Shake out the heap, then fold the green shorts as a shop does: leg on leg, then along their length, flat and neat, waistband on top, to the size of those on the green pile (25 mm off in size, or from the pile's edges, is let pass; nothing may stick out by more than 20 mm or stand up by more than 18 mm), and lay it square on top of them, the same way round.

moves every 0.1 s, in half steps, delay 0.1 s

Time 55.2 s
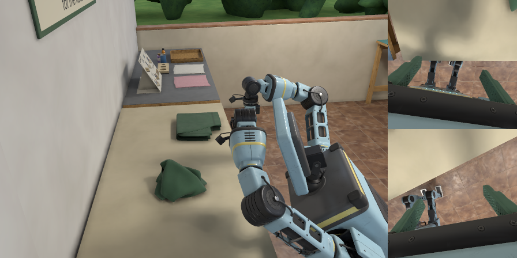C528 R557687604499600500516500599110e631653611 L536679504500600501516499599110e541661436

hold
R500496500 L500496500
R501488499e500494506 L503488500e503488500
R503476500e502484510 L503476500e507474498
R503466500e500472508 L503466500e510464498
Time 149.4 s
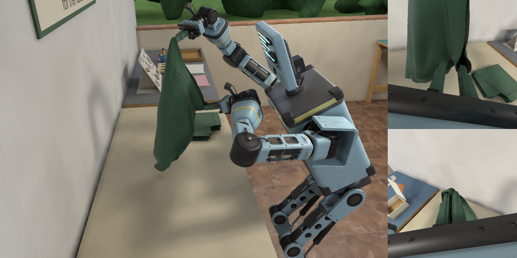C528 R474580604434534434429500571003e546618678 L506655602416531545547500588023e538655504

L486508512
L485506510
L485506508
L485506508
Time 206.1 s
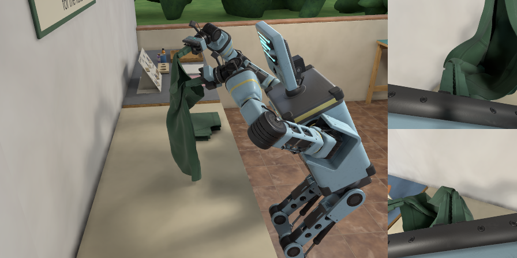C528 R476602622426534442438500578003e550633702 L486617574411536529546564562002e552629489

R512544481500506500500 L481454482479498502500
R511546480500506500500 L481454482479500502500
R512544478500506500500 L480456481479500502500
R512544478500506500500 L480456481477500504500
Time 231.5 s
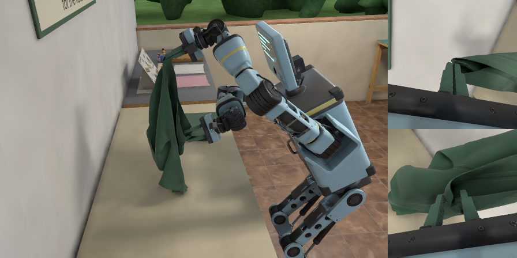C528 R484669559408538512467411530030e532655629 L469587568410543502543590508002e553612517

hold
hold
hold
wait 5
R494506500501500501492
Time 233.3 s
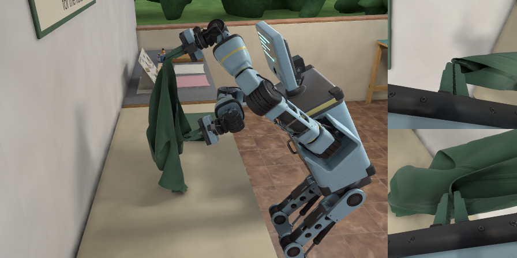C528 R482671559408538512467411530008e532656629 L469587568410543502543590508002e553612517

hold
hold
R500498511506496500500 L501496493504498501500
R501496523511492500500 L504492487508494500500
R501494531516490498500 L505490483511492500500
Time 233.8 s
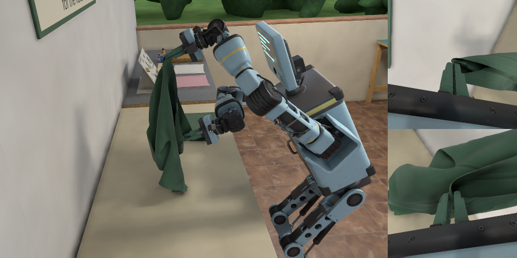C528 R483671560408538511466410527008e532656630 L469587566410543502543590510002e553612516

R501492534518490498500 L505488483514492500500
R501492537518490498500 L504488479514492500500
R500490538520488497500 L503490476514490500500
R500488541523486496500e496476551 L506492476517488499500
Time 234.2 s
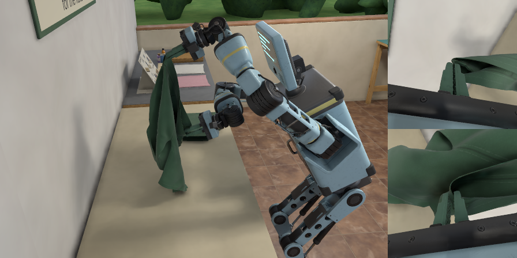C528 R483669568408538509463408512008e530653639 L470585562410543501543588522002e554611515

R501486542523486496500e497474550 L508492477518488498500
R501482545523486496500e500476552 L508492474518488498500
R499480548524486498500e503474552 L506494473520488499500
R499478548525484496500 L506496473520488499500
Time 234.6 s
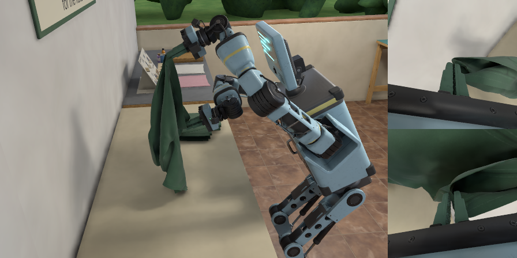C528 R483665578408539505461408491008e529648650 L471583557411545499541583538002e555611512

R500476550527484495500 L509498473521486498500
R499472551527484495500 L511498474521486498500
R499470551528484496500 L509502473521486498500
R499466551528484496500 L509506473523486499500
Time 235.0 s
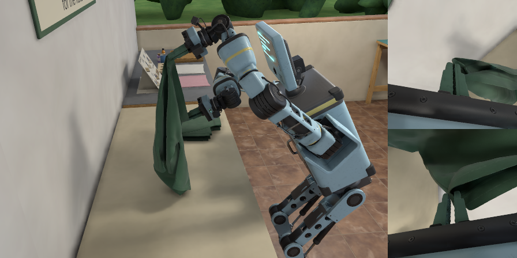C528 R483660589409541502461414467008e531642663 L473583551411546497537575555002e555612509

R497464550528482496500 L511508474523486499500
R497462547528482496500 L511510474524486498500e505504474
R499460548528482496500 L511512477524486498500
R497456547530482495500 L512514478523486499500
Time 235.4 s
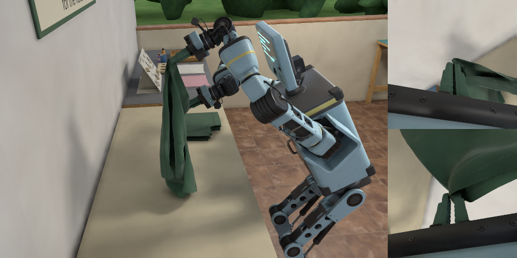C528 R482652600410543499465425444008e536636676 L475586545412548496531563571002e556613504

R496456545530482495500 L511516480523486496500
R496452543528482496500 L512516481523484496500
R497452541528484496500e528474535 L512520484524484498500
R497450538528484496500e529470527 L511522486523486499500
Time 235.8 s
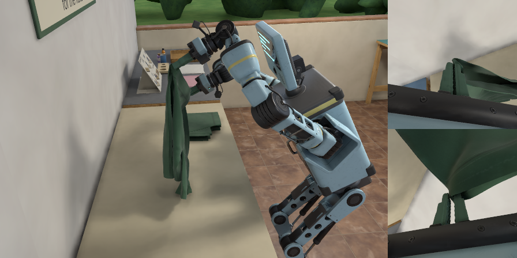C528 R482642609412547496472440425009e541631686 L477589541414551495523549584002e556615499

R497450535528482496500 L511522488521486498500
R497450533528482496500 L511522491521486498500
R495450531527484498500 L511522494521488498500
R495450528525484496500 L511522494521488498500
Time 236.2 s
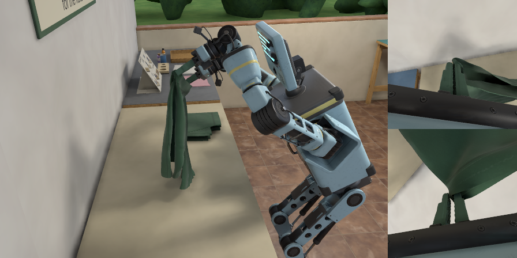C528 R481631617414550495481459411009e547626691 L480595538415553494515533593002e555619495

R497450524525484496500 L510522495521488498500
R496452521524486498500 L510524498520488499500
R498454520523488499500e500494494 L511522500518488498500e502508486
R499458516521488498500e497496492 L510522501518488498500
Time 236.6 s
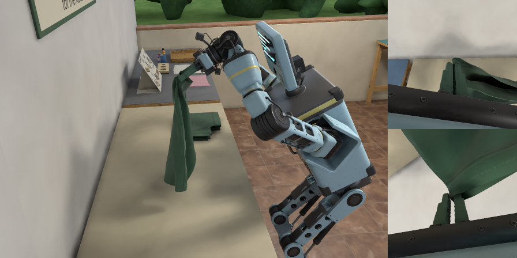C528 R480620622416554495491477403009e550622692 L482600538416555495506518598002e555623491

R498460514521488498500 L507520504517490499500
R498462511520488499500 L506520503514492500500
R498462511518490498500e501490487 L507516504513492498500
R497466509516492498500e492498485 L507516504513492498500
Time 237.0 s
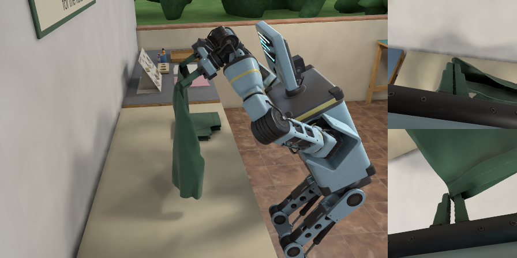C528 R480611625417556495501492400009e551620690 L484604538417556496499506600002e554625489

R497474506513492498500 L506514505510492498500
R499486504 L503508503506496500500
hold
hold
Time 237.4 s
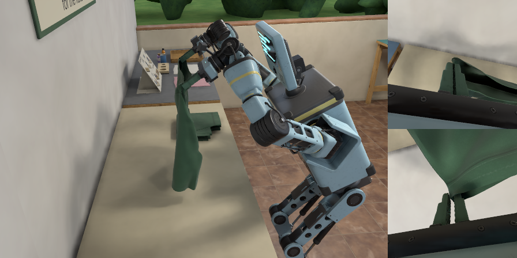C528 R479607626418557496505500400009e550619688 L484607539418557496495500600002e554626489

R500498500
hold
hold
hold
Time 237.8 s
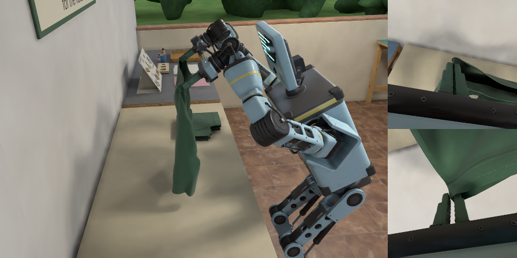C528 R479607626418557496505500400009e550619688 L484607539418557496495500600002e554626488

hold
hold
hold
hold
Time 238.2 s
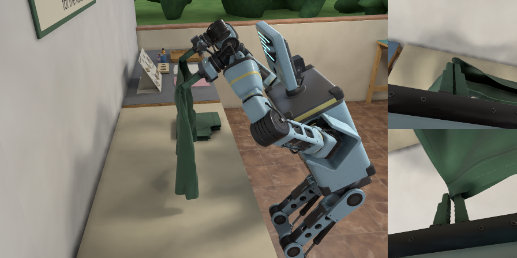C528 R479607626418557496505500400009e550619688 L485607539418557496495500600002e554626488

hold
hold
hold
hold
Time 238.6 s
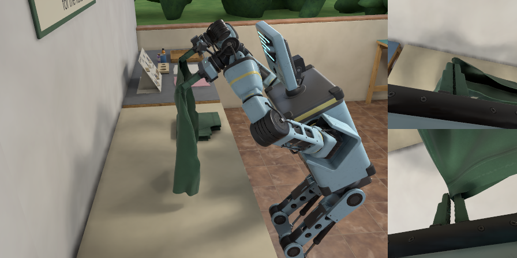C528 R479607626418557496505500400009e550619687 L485607539418557496495500600002e554626488

hold
hold
hold
hold
